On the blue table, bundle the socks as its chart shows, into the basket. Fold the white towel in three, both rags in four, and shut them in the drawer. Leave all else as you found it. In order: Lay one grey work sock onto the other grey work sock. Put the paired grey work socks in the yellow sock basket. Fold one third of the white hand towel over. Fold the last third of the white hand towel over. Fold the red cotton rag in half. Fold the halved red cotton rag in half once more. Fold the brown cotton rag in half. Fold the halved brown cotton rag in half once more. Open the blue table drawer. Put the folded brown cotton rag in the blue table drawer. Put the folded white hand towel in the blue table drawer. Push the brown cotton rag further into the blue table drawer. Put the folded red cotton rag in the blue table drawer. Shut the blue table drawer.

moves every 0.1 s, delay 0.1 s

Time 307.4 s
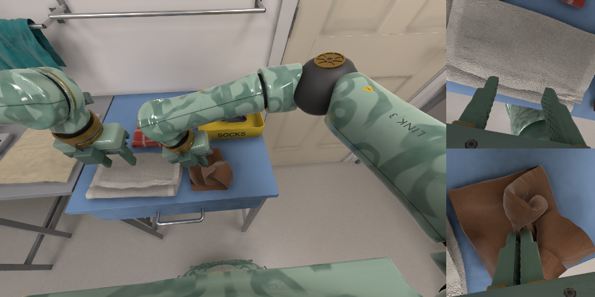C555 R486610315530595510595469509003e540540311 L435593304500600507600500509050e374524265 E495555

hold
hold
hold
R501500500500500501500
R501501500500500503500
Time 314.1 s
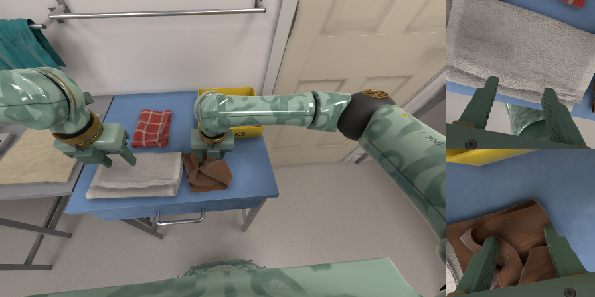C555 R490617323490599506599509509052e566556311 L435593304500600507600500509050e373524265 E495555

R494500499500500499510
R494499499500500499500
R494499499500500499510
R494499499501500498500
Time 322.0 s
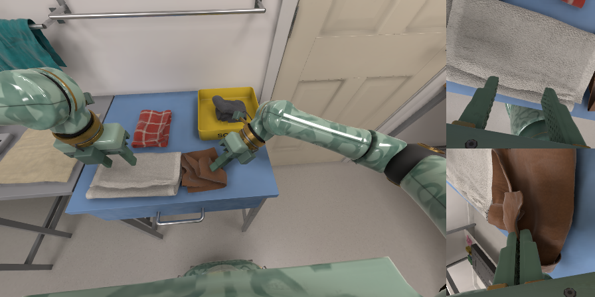C555 R493608308433570474556570544002e595574294 L435594304500600507600500509050e374524265 E495555

R497499494507486494500
R497500493507486494500
R497500494507487494500
R497500493507487494500
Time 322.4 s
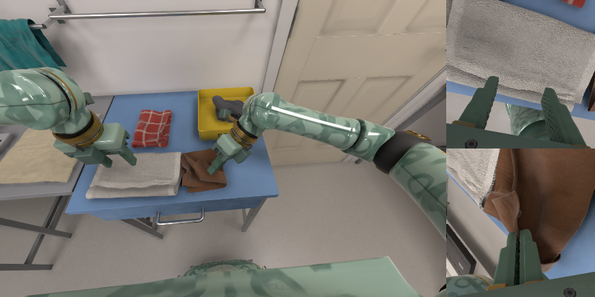C555 R491608306445578469551560561002e589570299 L435594304500600507600500509050e374524265 E495555

R496500494507486494500
R496501494507486494500e482495509
R497501494508486494500
R497501494508486494500
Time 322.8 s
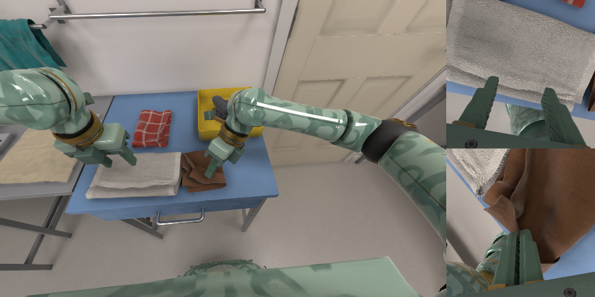C555 R490608304459585467542550576002e582567303 L435594304500600507600500509050e374524265 E495555

R496501494507486494500
R496501495507487494500
R496501495507487494500
R496502495507487494500
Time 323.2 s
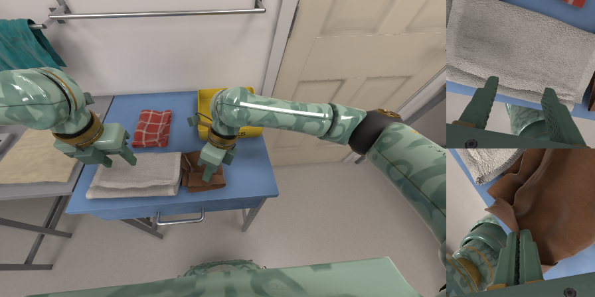C555 R488609301472591470529538588002e575564307 L435594304500600507600500509050e374524265 E495555

R496502495507486494500
R497502495507486494500
R498502496507486494500
R498503496507487495500
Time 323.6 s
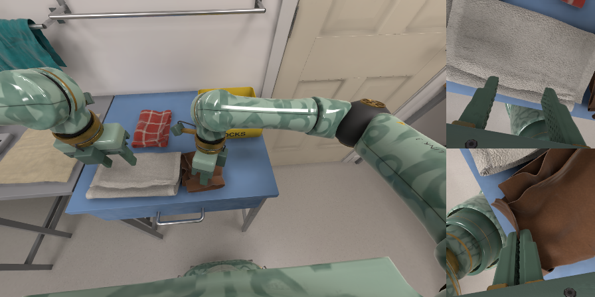C555 R487610300486596475514527595002e566560310 L435594304500600507600500509050e374524265 E495555

R497504497507487495500
R498505497506488495500
R498504497505490496500
R499503498504493497500
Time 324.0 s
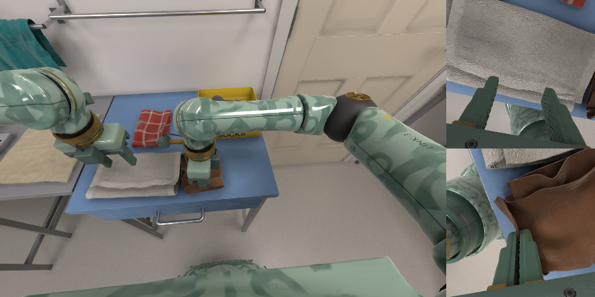C555 R486612298499599483495517599002e558557311 L435594304500600507600500509050e374524265 E495555

hold
hold
hold
R500500500498500500500
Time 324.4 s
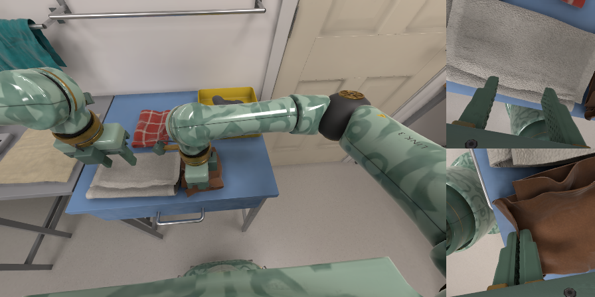C555 R485613298501599486491514599002e557557311 L435594304500600507600500509050e374524265 E495555

R500501501496500500500
R499501502494500499500
R499502504492500499500
R498502504491499499500
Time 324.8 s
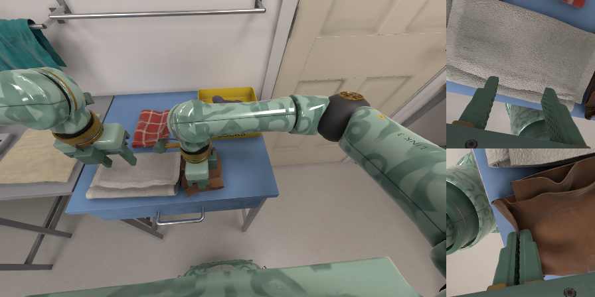C555 R485613299502598481492519598002e556558311 L435594304500600507600500509050e373524265 E495555

R499502504491499500500
R499502503492500500500
R500501502494500500500
hold
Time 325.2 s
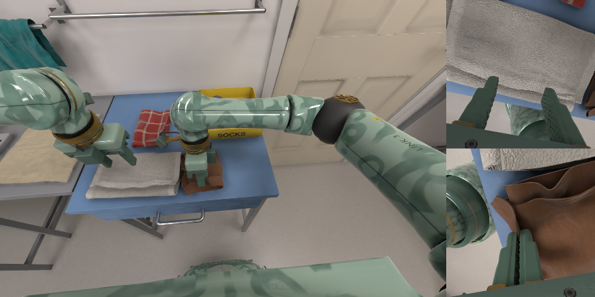C555 R485614300503595468491532594002e555559310 L435594304500600507600500509050e374524265 E495555

hold
R500500500
R500500500
R500500500500500500512
R500499502
